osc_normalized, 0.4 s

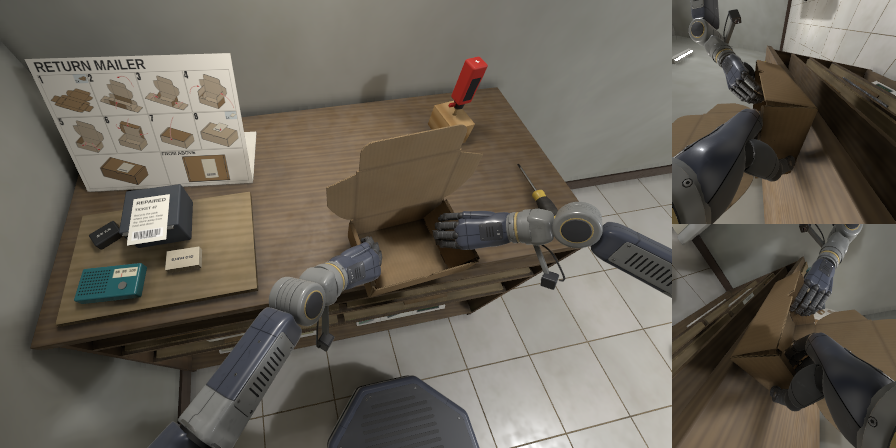R 501 -118 857, 52 8 -85, -1 100 9, 35, tips 15 22 124, 21 74 125, 4 70 125, -12 68 122, -28 70 109. L 491 103 847, 64 -12 -76, 7 99 -10, 14, tips 15 -32 124, 21 -62 125, 4 -62 126, -13 -62 122, -27 -64 109. Base. Camera 239 217 1473, 48 -12 -87, -20 -98 2

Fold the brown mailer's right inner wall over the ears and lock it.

[0.003, -0.039, -0.035, -0.093, 0.021, -0.025, 0.51, 0.000, 0.013, -0.001, 0.000, -0.020, 0.002, -0.001, -0.020, -0.003, 0.000, -0.016, 0.000, -0.001, -0.013, 0.000, 0.000, 0.000, 0.000, 0.000, 0.000, 0.000, 0.70, 0.000, 0.000, 0.000, 0.006, -0.002, 0.001, 0.000, 0.000, 0.000, 0.000, 0.000, 0.000, 0.000, 0.000, 0.000, 0.000, 0.000, 0.000]
